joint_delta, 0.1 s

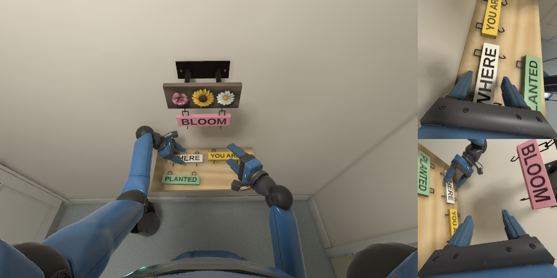R joints -4 -22 135 41 -46 60, 465 -84 1110, 82 53 -24, 28 1 96, 64. L joints 7 27 63 37 -93 85, 591 139 899, 1 -60 -80, -100 -1 0, 64. Torso joints 761. Base. Head 0 53. Camera 105 0 1679, 61 0 -80, 0 -100 0

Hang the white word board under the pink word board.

L489503472498527494488
